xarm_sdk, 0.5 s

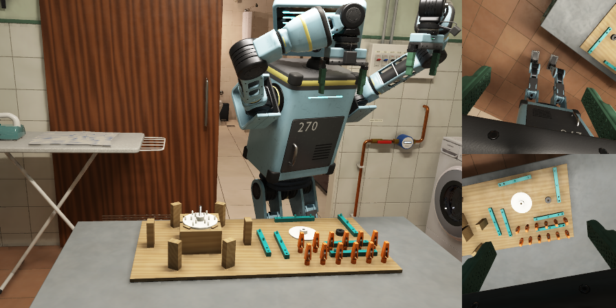R 403 -195 1319, 0 0 -100, 34 94 0, 110. L 404 154 1373, 0 0 -100, 0 -100 0, 110. Base. Camera 1293 -1052 1445, -84 47 -27, 47 88 4
right.set_servo_cartesian([402.7, -194.6, 1319.3, 180.0, -0.3, 160.4])
right.set_gripper_position(850)
left.set_servo_cartesian([404.2, 153.9, 1373.1, 179.9, 0.0, 0.1])
left.set_gripper_position(850)
base.move(0.0, 0.0, 0.0)

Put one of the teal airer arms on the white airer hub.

right.set_servo_cartesian([392.2, -232.9, 1242.1, 180.2, -0.7, 130.6])
left.set_servo_cartesian([404.0, 153.8, 1373.2, 179.9, 0.0, 0.1])
base.move(-0.1, 0.1, 0.0)
